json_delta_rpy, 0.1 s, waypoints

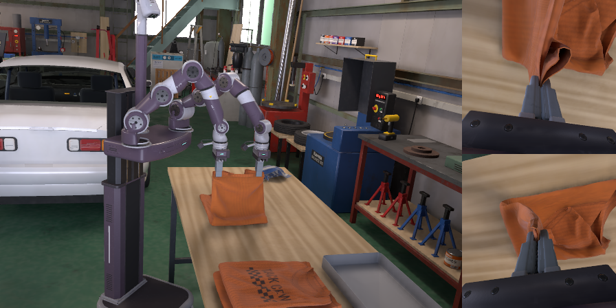R 378 4 1031, 1 0 -100, -61 79 0, 7. L 533 118 1032, 0 -1 -100, -61 79 -1, 5. Base. Camera 1174 -1700 1654, -38 88 -27, 91 41 7

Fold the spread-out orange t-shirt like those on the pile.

{"right": {"position": {"x": 7.8, "y": -9.3, "z": 0.0}, "rotation": {"roll": 0.8, "pitch": 0.8, "yaw": 0.0}, "grip": 0.04}, "left": {"position": {"x": 7.5, "y": -9.8, "z": -0.3}, "rotation": {"roll": 0.8, "pitch": 0.2, "yaw": -0.1}, "grip": 0.03}, "base": {"forward": -7.2, "left": 9.6, "turn_left": 0.0}}
